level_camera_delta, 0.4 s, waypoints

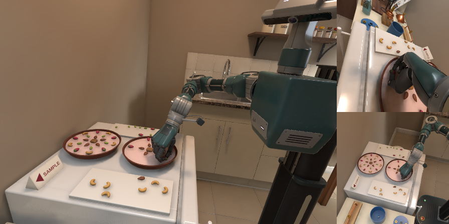R 21 400 570, 0 100 1, -60 1 -80, 2, tips 18 34 106, 18 58 108, 6 44 67, -10 41 59, -22 41 54. Base. Camera 432, 3 33 94, 100 -9 0

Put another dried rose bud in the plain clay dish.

R500499500500500500505t500496500i500504500m500500500r500500500l500500500 B500499500
